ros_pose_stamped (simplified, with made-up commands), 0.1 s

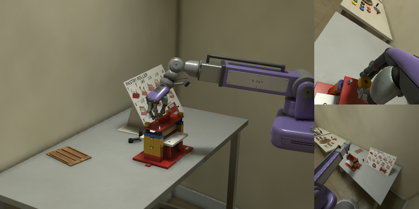R 621 251 1078, 0 0 -100, 51 86 0, 19, tips 14 29 122, 24 61 123, 7 64 123, -8 29 64, -17 31 57. Base. Camera -28 2099 1800, 31 -89 -32, -94 -34 1
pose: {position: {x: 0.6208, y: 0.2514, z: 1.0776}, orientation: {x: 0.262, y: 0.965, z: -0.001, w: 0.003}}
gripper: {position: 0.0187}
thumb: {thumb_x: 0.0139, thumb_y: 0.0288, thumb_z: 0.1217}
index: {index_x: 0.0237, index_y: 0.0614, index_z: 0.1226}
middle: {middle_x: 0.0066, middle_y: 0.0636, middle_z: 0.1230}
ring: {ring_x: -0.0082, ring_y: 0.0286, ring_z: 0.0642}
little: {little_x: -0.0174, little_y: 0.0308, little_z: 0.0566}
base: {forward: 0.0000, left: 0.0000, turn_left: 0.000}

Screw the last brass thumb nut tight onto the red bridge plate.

pose: {position: {x: 0.6074, y: 0.2625, z: 1.0625}, orientation: {x: 0.224, y: 0.975, z: -0.002, w: 0.002}}
gripper: {position: 0.0037}
thumb: {thumb_x: 0.0175, thumb_y: 0.0514, thumb_z: 0.1128}
index: {index_x: 0.0216, index_y: 0.0510, index_z: 0.1197}
middle: {middle_x: 0.0059, middle_y: 0.0516, middle_z: 0.1179}
ring: {ring_x: -0.0082, ring_y: 0.0290, ring_z: 0.0631}
little: {little_x: -0.0167, little_y: 0.0308, little_z: 0.0574}
base: {forward: 0.0001, left: 0.0001, turn_left: 0.000}
